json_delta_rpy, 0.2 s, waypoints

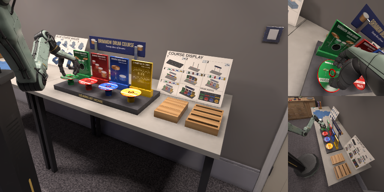R 677 29 106, 0 0 -100, 59 -81 0, 48, tips 20 23 149, 30 89 150, 9 90 150, -13 48 80. Base. Camera -493 -425 485, 91 -4 -41, -2 -100 4

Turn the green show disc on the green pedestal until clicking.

{"arm": {"position": {"x": -0.4, "y": -0.1, "z": 2.6}, "rotation": {"roll": -0.3, "pitch": 0.2, "yaw": -0.2}, "grip": 0.41, "thumb": {"thumb_x": -0.3, "thumb_y": 0.5, "thumb_z": 0.2}, "index": {"index_x": 0.0, "index_y": -0.7, "index_z": 0.0}, "middle": {"middle_x": -0.9, "middle_y": 0.1, "middle_z": 0.0}, "ring": {"ring_x": 0.0, "ring_y": -0.1, "ring_z": 0.1}}}
